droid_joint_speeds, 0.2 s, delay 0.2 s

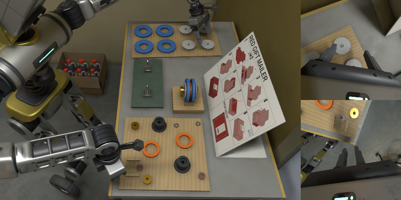R joints 115 39 -118 93 -71 78 -8, 478 -203 142, 0 0 -100, 82 -57 0, 23. L joints 103 72 -120 52 -57 56 -40, 509 606 85, 46 -9 -88, -19 -98 1, 84. Torso joints 414. Base. Camera 708 -418 909, -26 54 -80, 90 44 0

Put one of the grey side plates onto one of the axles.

[0.00, 0.00, 0.00, 0.00, 0.00, 0.00, 0.00, 0.79, -0.18, -0.05, 0.02, -0.07, 0.10, -0.26, 0.12, 0.24, 0.000, 0.000, 0.000, 0.00]
